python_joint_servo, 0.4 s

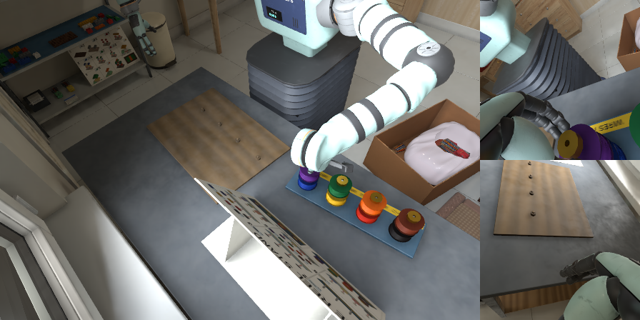R joints 40 94 -24 105 144 -94 12, 423 -366 901, -45 -3 -89, 64 69 -34, 81, tips 13 -10 103, 18 89 104, 3 90 105. L joints 83 84 -81 87 -90 117 15, 444 379 850, -1 0 -100, 80 60 0, 33, tips 13 -17 104, 20 -62 105, 5 -62 105. Torso joints 160. Base. Camera 873 617 1500, -38 -47 -80, -72 70 -7
right.servo_j([0.693, 1.646, -0.420, 1.831, 2.507, -1.632, 0.206])
right.gripper.move(0.081)
right.move_thumb(0.013, -0.010, 0.103)
right.move_index(0.018, 0.089, 0.104)
right.move_middle(0.003, 0.090, 0.105)
left.servo_j([1.446, 1.467, -1.421, 1.510, -1.575, 2.039, 0.256])
left.gripper.move(0.033)
left.move_thumb(0.013, -0.017, 0.104)
left.move_index(0.020, -0.062, 0.105)
left.move_middle(0.005, -0.062, 0.105)
torso.move(0.160)
base.move(0.000, 0.000, 0.000)

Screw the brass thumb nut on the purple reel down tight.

right.servo_j([0.696, 1.644, -0.422, 1.829, 2.506, -1.635, 0.207])
left.servo_j([1.387, 1.527, -1.376, 1.531, -1.419, 1.876, 0.495])
left.gripper.move(0.021)
left.move_thumb(0.013, -0.022, 0.104)
left.move_index(0.020, -0.055, 0.105)
left.move_middle(0.005, -0.055, 0.105)
